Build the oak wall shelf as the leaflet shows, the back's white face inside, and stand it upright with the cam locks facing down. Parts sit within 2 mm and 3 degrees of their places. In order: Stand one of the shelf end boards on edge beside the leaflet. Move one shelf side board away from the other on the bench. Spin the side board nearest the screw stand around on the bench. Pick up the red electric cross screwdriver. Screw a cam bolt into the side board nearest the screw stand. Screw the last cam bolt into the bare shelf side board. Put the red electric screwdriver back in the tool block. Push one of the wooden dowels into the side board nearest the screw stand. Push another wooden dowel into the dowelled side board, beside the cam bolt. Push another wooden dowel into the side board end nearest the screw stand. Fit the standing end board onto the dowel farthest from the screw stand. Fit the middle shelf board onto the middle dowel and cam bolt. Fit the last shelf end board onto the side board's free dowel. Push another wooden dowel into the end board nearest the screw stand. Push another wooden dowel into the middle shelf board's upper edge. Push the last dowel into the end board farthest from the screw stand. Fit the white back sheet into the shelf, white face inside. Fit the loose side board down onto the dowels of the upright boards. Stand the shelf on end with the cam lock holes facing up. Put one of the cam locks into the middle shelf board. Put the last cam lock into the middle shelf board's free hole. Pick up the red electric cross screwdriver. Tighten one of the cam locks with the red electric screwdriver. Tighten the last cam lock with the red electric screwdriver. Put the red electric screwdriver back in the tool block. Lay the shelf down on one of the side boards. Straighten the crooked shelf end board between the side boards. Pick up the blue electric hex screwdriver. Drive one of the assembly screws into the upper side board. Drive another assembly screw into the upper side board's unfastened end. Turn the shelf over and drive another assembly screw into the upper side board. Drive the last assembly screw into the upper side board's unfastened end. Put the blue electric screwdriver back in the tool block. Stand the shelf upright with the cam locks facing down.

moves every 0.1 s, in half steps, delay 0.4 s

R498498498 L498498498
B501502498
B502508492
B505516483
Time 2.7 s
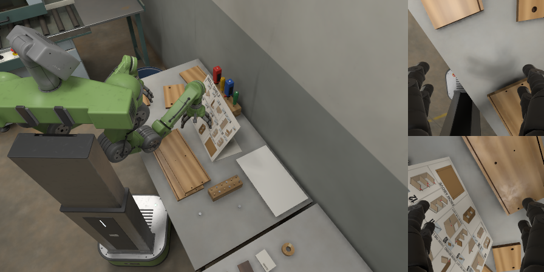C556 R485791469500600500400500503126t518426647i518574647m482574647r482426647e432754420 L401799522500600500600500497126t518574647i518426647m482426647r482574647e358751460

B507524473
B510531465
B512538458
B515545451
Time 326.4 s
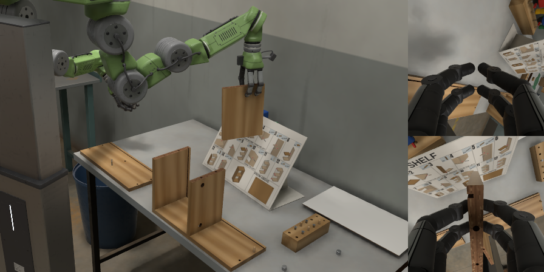C524 R548619628505600501528499404009t518488645i518513645m482513646r482488645e479579595 L430670717563574479571433477003t519510647i518491647m482491646r482510647e362608659

R508506436500514500500
R510508420500518500500
R509514406500522502500
R506516401500522500500
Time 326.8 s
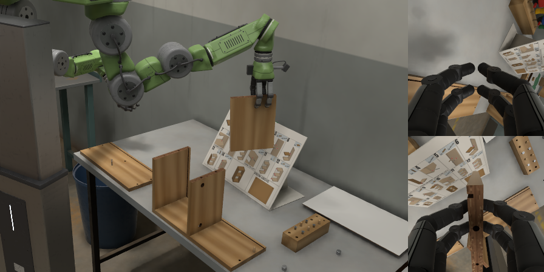C524 R555622609506600501514500401009t518488645i518513645m482513646r482488645e480581587 L430670716563574479571433477003t519510647i518490647m482491646r482510647e363608659

R502514418500520500500i501461474m501460473r501538475
R498510438500516500500
R496512437500516500500
R495518423500520502500
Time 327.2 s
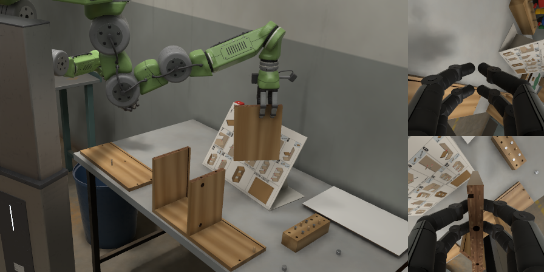C524 R557625591505600501500501400009t518488645i518513645m482513646r482488645e480583580 L430670717563574479571433477003t519510647i518491647m482491646r482510647e362608659

R490526408500524502500
R486532398500524500500
R481538401502522500500
R481538414502522502500
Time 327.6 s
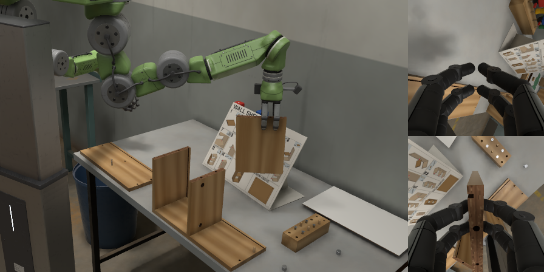C524 R558629576505600501486501401009t518488645i518513645m482513646r482488645e480585574 L430670716563574479571433477003t519510647i518491647m482491646r482510647e363608659

R482530434500518502500
R484524451498512502500
R481532448498514502500
R477542439500518502500
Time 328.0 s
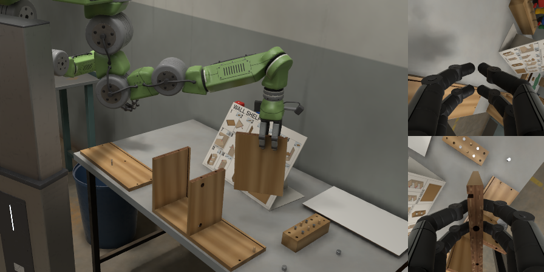C524 R556637555504600501469502405009t518488645i518513645m482513646r482488645e478588566 L430670716563574479571433477003t519510647i518490647m482491646r482510647e363608659

R476538443500516502500
R480532454500512500500
R478538452500514500500
R472550444500516502500
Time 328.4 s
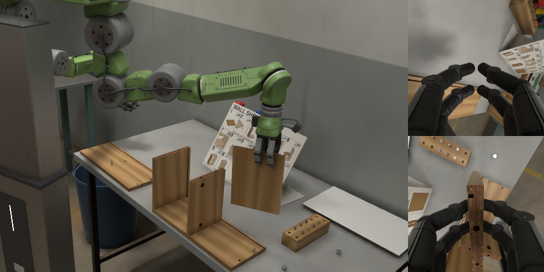C524 R552645543503600500458501409009t518488645i518513645m482513646r482488645e477592562 L430670717563574479571433477003t519510647i518490647m482491646r482510647e363608659

R468554443499518504500
R468550450499516504500
R480528469500510502500
hold
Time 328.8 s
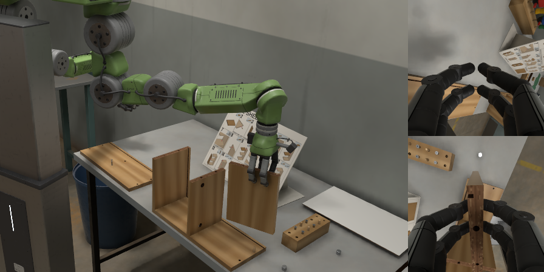C524 R548654532502600500448501414009t518488645i518513645m482513646r482488645e475596558 L430670716563574479571433477003t519510647i518490647m482491646r482510647e363608659

hold
hold
R496496499
hold
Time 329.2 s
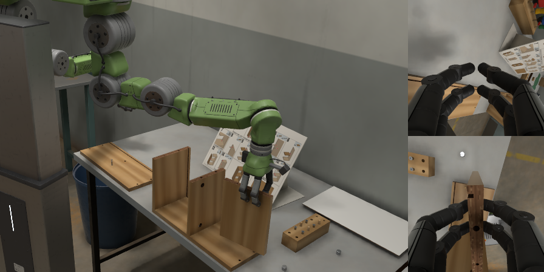C524 R544663523500600500441500420009t518488645i518513645m482513646r482488645e473600555 L430670716563574479571433477003t519510647i518491647m482491646r482510647e363608659

R501498506502500500500
R510498521
R516500530504500501500
R517502535
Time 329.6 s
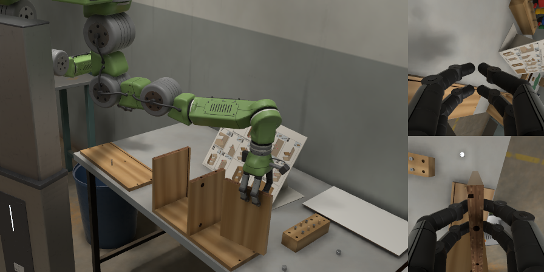C524 R544663523500600500441500420009t518488645i518513645m482513646r482488645e473600555 L430670717563574479571433477003t519510647i518491647m482491646r482510647e363608659

R514506528502500498500
R506516518
R501516506
R498506502502500500500
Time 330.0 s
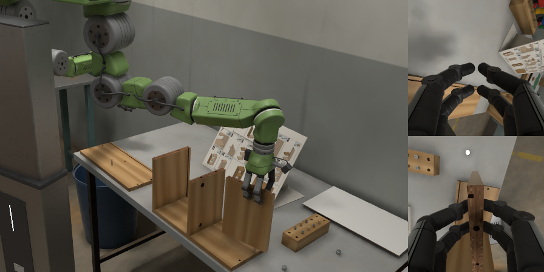C524 R546663528499600501441501420009t518488645i518513645m482513646r482488645e475600556 L430670716563574479571433477003t519510647i518491647m482491646r482510647e363608659

hold
hold
hold
R496496499
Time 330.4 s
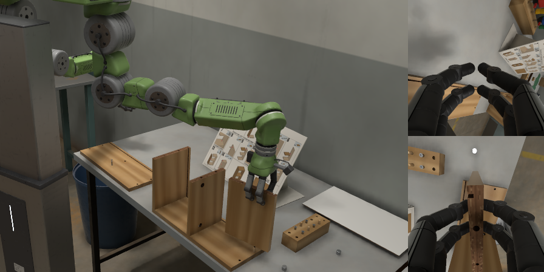C524 R548667532500600502441501420009t518488645i518513645m482513646r482488645e476601557 L430670716563574479571433477003t519510647i518491647m482491646r482510647e363608659

hold
R496496501
Ri501461474m501460473r501538475
R496496501i501461474m501460473r501538475
Ri501461474m501460473r501538475
Ri501461474m501460473r501538475
Ri501461474m501460473r501538475
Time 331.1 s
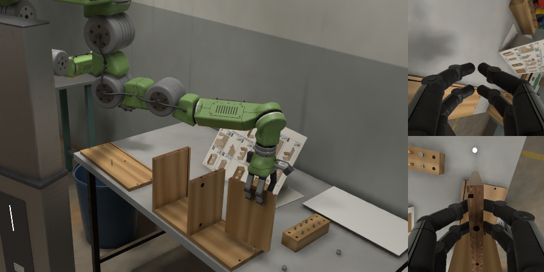C524 R548667532500600502441502420009t518488645i518513645m482513646r482488645e476601557 L430670716563574479571433477003t519510647i518491647m482491646r482510647e363608659

Ri501461474m501460473r501538475
R497496497498500500500i501461474m501460473r501538475
Ri501461474m501460473r501538475
Ri501461474m501460473r501538475
R498496500i501461474m501460473r501538475
Ri501461474m501460473r501538475
Ri501461474m501460473r501538475
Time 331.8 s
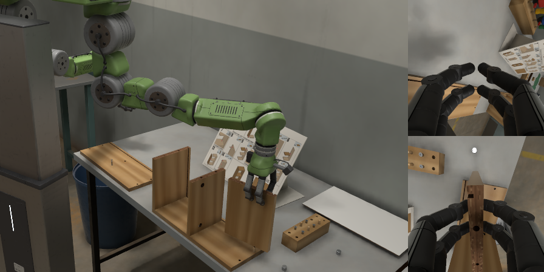C524 R548667532500600501441501420009t518488645i518513645m482513646r482488645e475601557 L430670716563574479571433477003t519510647i518490647m482491646r482510647e363608659

R498498500i501461474m501460473r501538475
R498502500500500502500i501461474m501460473r501538475
R498504500i501461474m501460473r501538475
R498504500i501461474m501460473r501538475
R498504498i501461474m501460473r501538475
R496506499i501461474m501460473r501538475
Ri501460473m501460473r501538475
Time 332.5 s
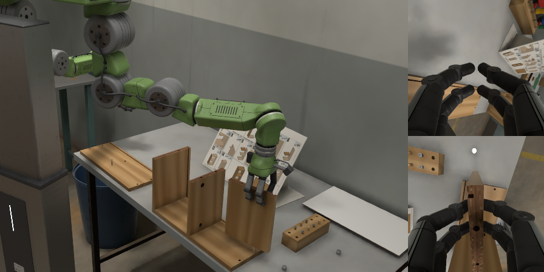C524 R548668532499600501441500420009t518488645i518513645m482513646r482488645e476601557 L430670716563574479571433477003t519510647i518491647m482491646r482510647e363608659

Ri501460473m501460473r501538475
Ri501460473m501460473r501538475
Ri501460473m501460473r501538475
R496504499i501460473m501460473r501538475
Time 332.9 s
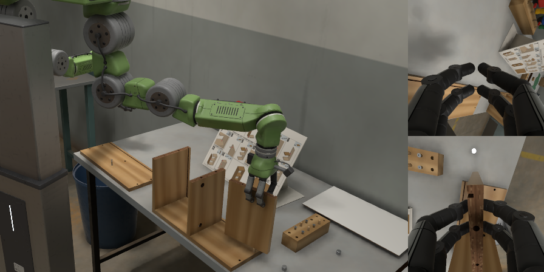C524 R549668532499600501441500420009t518488645i518513645m482513645r482488645e476601557 L430670716563574479571433477003t519510647i518490647m482491646r482510647e363608659

R496496499i501460473m501460473r501538475
R496484499i501460473m501460473r501538475
R497474497i501460474m501460473r501538475
R493470494i501461474m501460473r501538475
R483478484i501461474m501460473r501538475
R476484472i501461474m501460473r501538475
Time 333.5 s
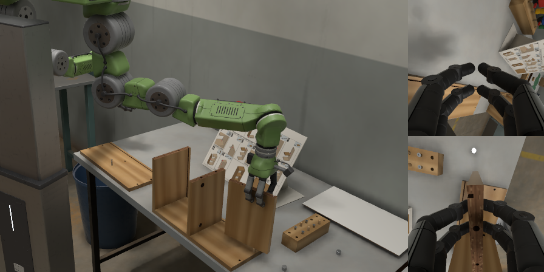C524 R548668532499600501441500420009t518488645i518513645m482513646r482488645e476601557 L430670716563574479571433477003t519510647i518491647m482491646r482510647e363608659

R473490467i501461474m501460473r501538475
R478492470i501461474m501460473r501538475
R486496482i501461474m501460473r501538475
Ri501461474m501460473r501538475
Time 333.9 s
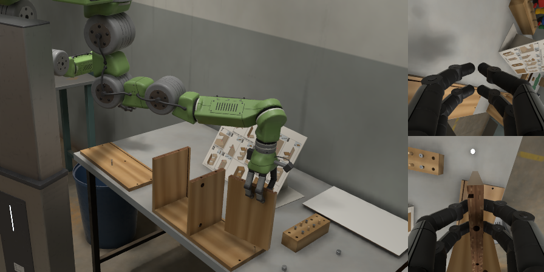C524 R547664530499600501441500420009t518488645i518513645m482513646r482488645e475599557 L430670716563574479571433477003t519510647i518491647m482491646r482510647e363608659

Rt499527484i501461474m501460473r501538475
Ri501461474m501460473r501538475
R498496502i501461474m501460473r501538475
R506496512i501461474m501460473r501538475
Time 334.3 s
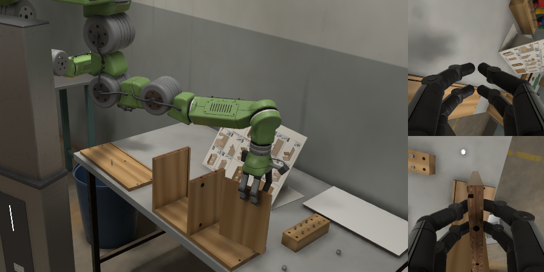C524 R543663524499600501441500420009t518488645i518513645m482513646r482488645e473599555 L430670716563574479571433477003t519510647i518491647m482491646r482510647e363608659

R513498524502502500500i501461474m501460473r501538475
R518500531i501461474m501460473r501538476
R518504531502500498500i501461474m501460473r501538476
R512512519i501461474m501460473r501538475
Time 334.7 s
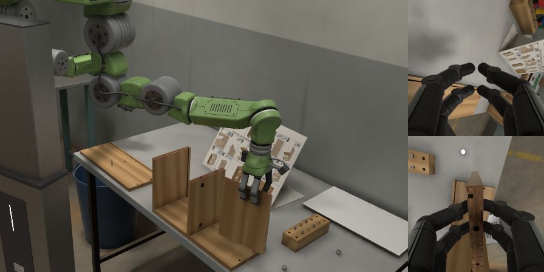C524 R543663525499600501441500420009t517488645i518513645m482513646r482488645e473599555 L430670716563574479571433477003t519510647i518490647m482491646r482510647e363608659

R504518509i501461474m501460473r501538475
R500510502i501461474m501460473r501538475
hold
R496496499
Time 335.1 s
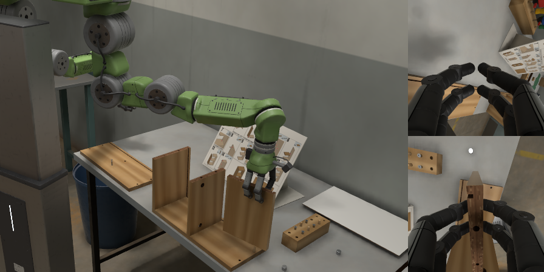C524 R547664531499600502440501420009t517488645i518513645m482513646r482488645e475599556 L430670716563574479571433477003t519510647i518491647m482491646r482510647e363608659

hold
hold
R498498500
R498502500
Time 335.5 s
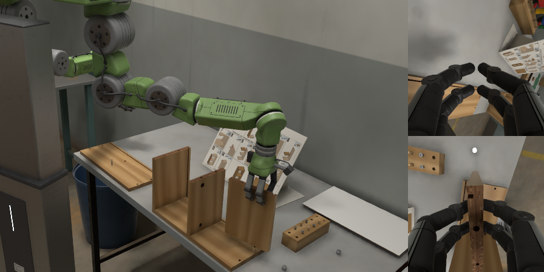C524 R548667532500600502440501420009t517488645i518513645m482513646r482488645e476600557 L430670716563574479571433477003t519510647i518490647m482491646r482510647e363608659

R496504499
R496504499
R496504499
R496506499
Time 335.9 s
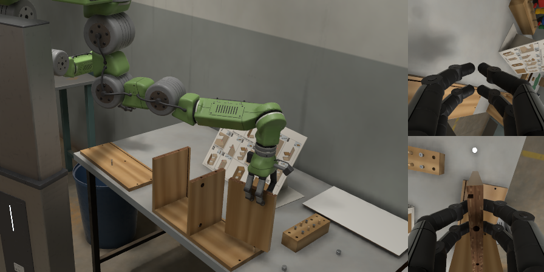C524 R548667532500600502440501420009t517488645i518513645m482513646r482488645e476600557 L430670716563574479571433477003t519510647i518491647m482491646r482510647e363608659

R496508499
hold
hold
R496496499
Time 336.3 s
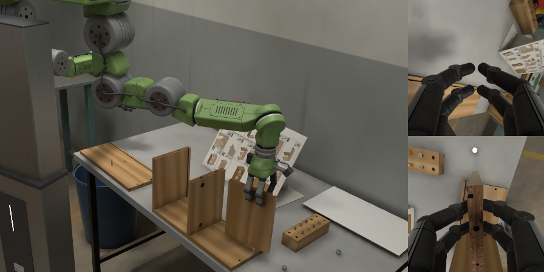C524 R548668532500600502440502420009t517488645i518513645m482513645r482488645e476601557 L430670716563574479571433477003t519510647i518491647m482491646r482510647e363608659

R496484499t501528484i501460474m501460473r501538475e498500502
R497474497
R495470495
R485478486
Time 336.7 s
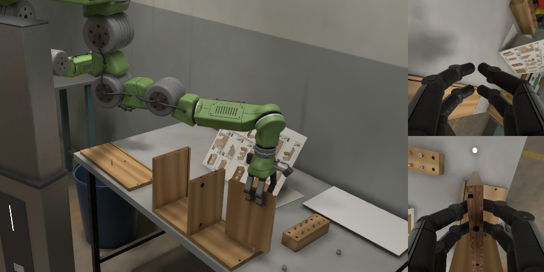C524 R548668532500600502440502420009t517488645i518513645m482513646r482488645e476601557 L430670717563574479571433477003t519510647i518491647m482491646r482510647e363608659

R477488476t500527484i501461474r501538476
R475490468i501461474m501461474r501538476
R477490468
R482494480
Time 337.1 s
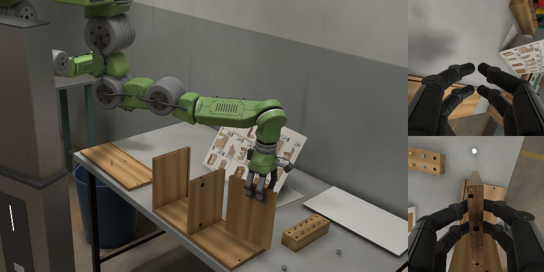C524 R548664531500600502440502420009t518488645i518513645m482513646r482488645e475600557 L430670716563575479571433477003t519510647i518490647m482491646r482510647e363608659

hold
hold
hold
hold
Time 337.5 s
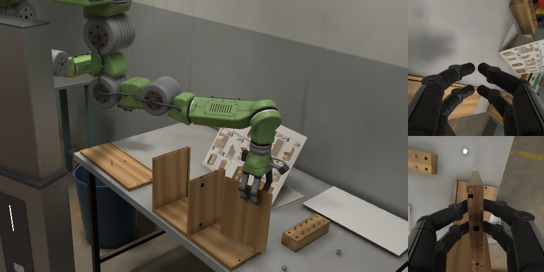C524 R543663525500600502440502420009t518488645i518513645m482513646r482488645e473600555 L430670716563574479571433477003t519510647i518491647m482491646r482510647e363608659

R506498510
R515500522498500502500
R522500530
R520504529
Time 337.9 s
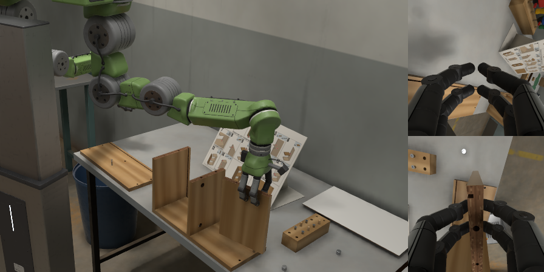C524 R543663525500600502440502420009t518488645i518513645m482513646r482488645e473600555 L430670716563574479571433477003t519510647i518491647m482491646r482510647e363608659

R512510519
R502516509
R498510502
hold
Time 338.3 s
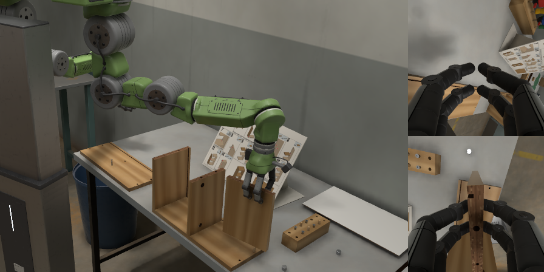C524 R547664530499600501440500420009t518488645i518513645m482513646r482488645e475599556 L430670716563574479571433477003t519510647i518491647m482491646r482510647e363608659

hold
R498496500
hold
R498496500500498500500
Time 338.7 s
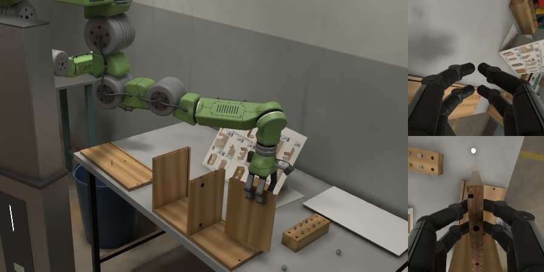C524 R548667532499600501440500420009t518488645i518513645m482513646r482488645e476600557 L430670716563574479571433477003t519510647i518491647m482491646r482510647e363608659

R496496499498498502500
hold
hold
hold
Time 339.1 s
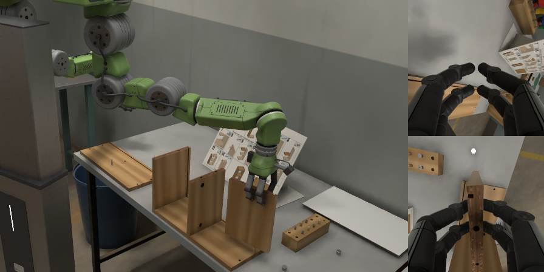C524 R549667532499600501440500420009t518488645i518513645m482513646r482488645e476600557 L430670716563574479571433477003t519510647i518490647m482491646r482510647e363608659

R497494497500502502500
hold
R498496500500500502500
hold
hold
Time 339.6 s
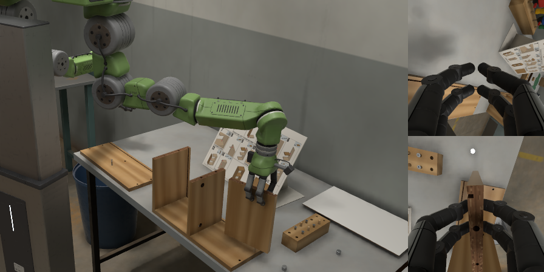C524 R548667531499600500441499419009t518488645i518513645m482513646r482488645e476600557 L430670716563574479571433477003t519510647i518491647m482491646r482510647e363608659

R496498499
R494500499500500502500
R494504499
R496504499
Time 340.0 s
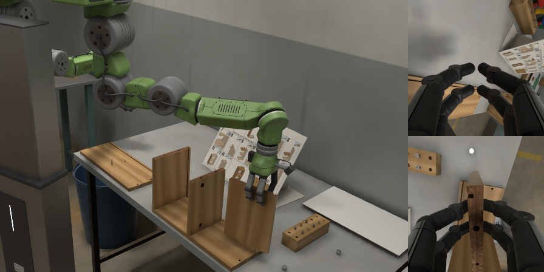C524 R548667531497600499440498420009t518488645i518513645m482513646r482488645e477600557 L430670716563574479571433477003t519510647i518490647m482491646r482510647e363608659

R498504500
R496506499
hold
R496506499i501461474m501461473r501538475
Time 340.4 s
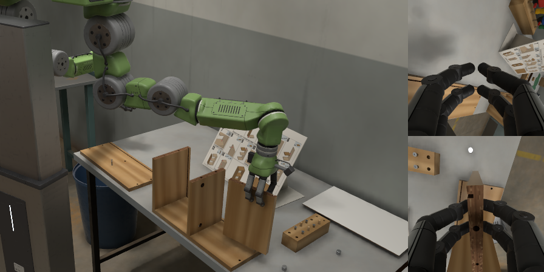C524 R548668531496600499440497420009t518488645i518513645m482513646r482488645e477600557 L430670716563574479571433477003t519510647i518491647m482491646r482510647e363608659

hold
hold
R496494499
R496484501i501460474m501460473r501538475
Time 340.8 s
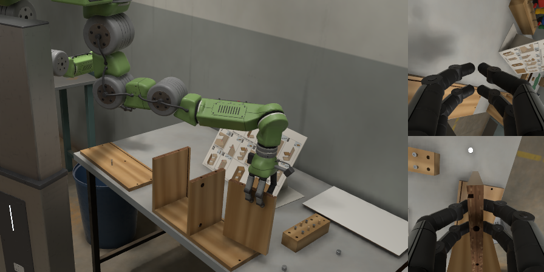C524 R548668531497600499440497420009t518488645i518513645m482513646r482488645e477600557 L430670717563574479571433477003t519510647i518490647m482491646r482510647e363608659

R496474499
R495470495
R484478482
R474486471
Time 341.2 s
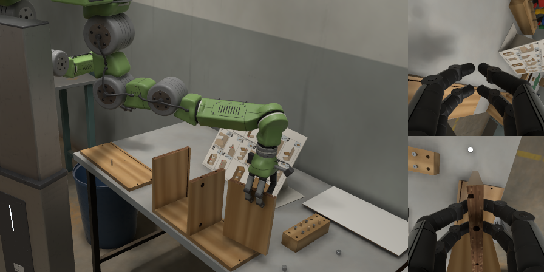C524 R548668531496600499440497420009t518488645i518513645m482513645r482488645e477600557 L430670716563574479571433477003t519510647i518490647m482491646r482510647e363608659

R472490469
R478490472
R485496484i501461474m501461473r501538475
hold
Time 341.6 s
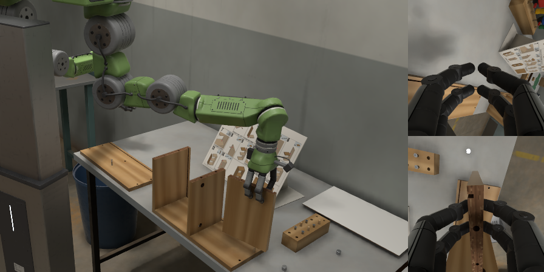C524 R546664529496600499440497420009t518488645i518513645m482513645r482488645e476598557 L430670717563574479571433477003t519510647i518490647m482491646r482510647e363608659

hold
hold
hold
R506496512
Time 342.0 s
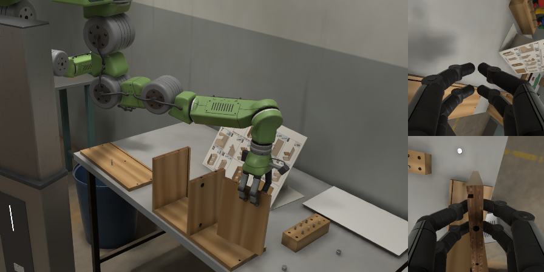C524 R543663524497600499440497420009t518488645i518513645m482513645r482488645e474599555 L430670716563574479571433477003t519510647i518491647m482491646r482510647e363608659

R515498524498500500500
R522500530
R520502529
R512510519500498500500
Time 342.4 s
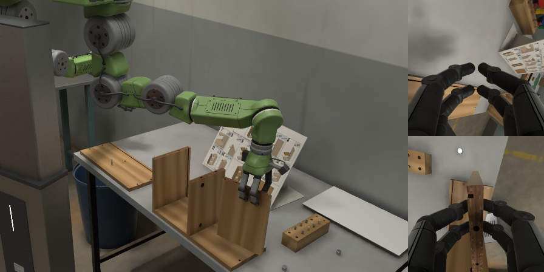C524 R543663525496600499440497420009t518488645i518513645m482513645r482488645e474599555 L430670716563574479571433477003t519510647i518490647m482491646r482510647e363608659

R504516509
R498512502
Re498510502
hold
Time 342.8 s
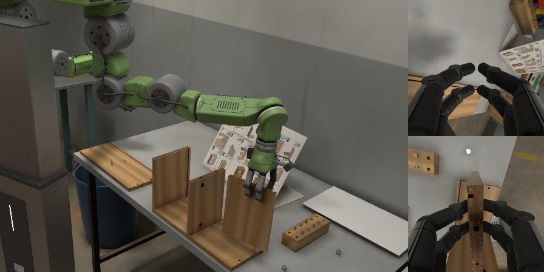C524 R548664531496600497441496420009t518488645i518513645m482513645r482488645e476598557 L430670716563574479571433477003t519510647i518491647m482491646r482510647e363608659

hold
R498496502502502498500
hold
R496496499
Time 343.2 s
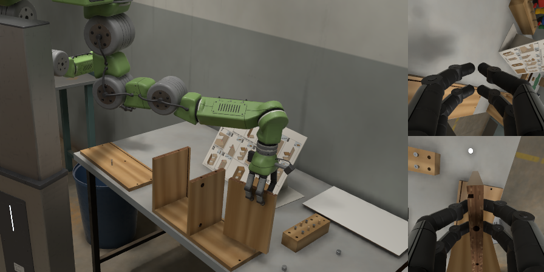C524 R548667531497600497441496419009t518488645i518513645m482513645r482488645e477600558 L430670716563574479571433477003t519510647i518491647m482491646r482510647e363608659

R496496499502500500500
hold
hold
R496496499502500498500
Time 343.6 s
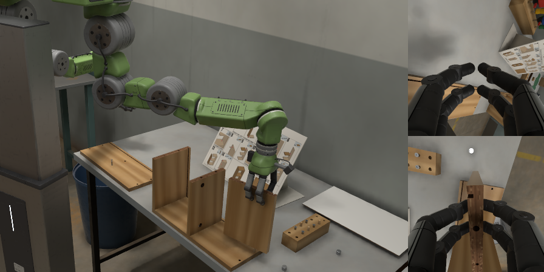C524 R548667532497600498440497420009t518488645i518513645m482513645r482488645e477600558 L430670716563574479571433477003t519510647i518490647m482491646r482510647e363608659

R496496499505498495500
hold
hold
R498496500500502502500
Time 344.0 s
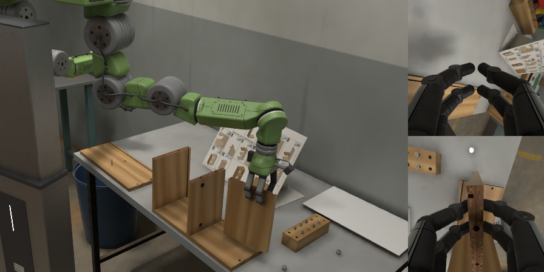C524 R548667532497600499440498420009t518488645i518513645m482513645r482488645e477600557 L430670716563574479571433477003t519510647i518491647m482491646r482510647e363608659

R498498500
R498500500500500502500
R498502500
R496502499
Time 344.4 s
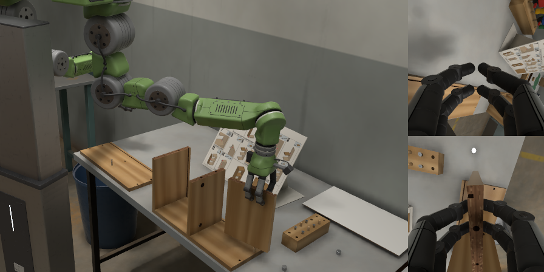C524 R548667532499600501441500419009t518488645i518513645m482513645r482488645e476600557 L430670716563574479571433477003t519510647i518490647m482491646r482510647e363608659

R496502499
R496502499
R498504500
hold
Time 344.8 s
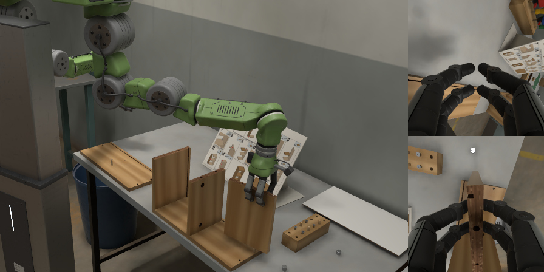C524 R548668532498600500441499419009t518488645i518513645m482513645r482488645e477600557 L430670716563574479571433477003t519510647i518490647m482491646r482510647e363608659

R496504499500500502500
Ri501461474m501460473r501539475
hold
R498504500500500500500
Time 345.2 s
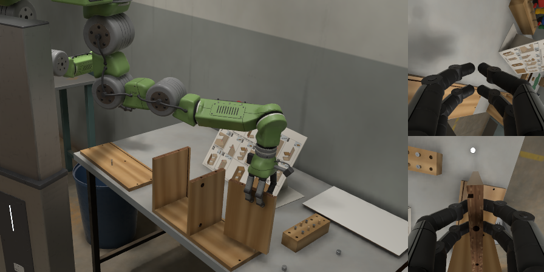C524 R548668532498600500441499420009t518488645i518513645m482513645r482488645e477601557 L430670716563574479571433477003t519510647i518491647m482491646r482510647e363608659

R498500500
R498496500500500498500i501461474m501460473r501538475
hold
hold
Ri501461474m501461474r501538475
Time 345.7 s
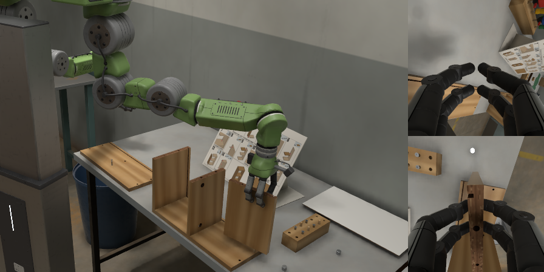C524 R548668531498600500441499419009t518488645i518513645m482513645r482488645e477601557 L430670716563574479571433477003t519510647i518490647m482491646r482510647e363608659

Ri501461474m501461474r501538475
R498494500i501461474m501461473r501538475
R498490500
R496488499
